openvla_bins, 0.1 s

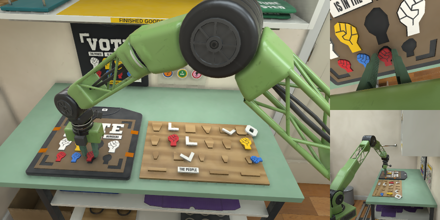R -266 162 799, -2 80 61, 100 7 -6, 31. Base. Camera 648, 2 -80 -61

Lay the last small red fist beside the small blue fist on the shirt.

128 129 129 128 128 128 75 128 128 128
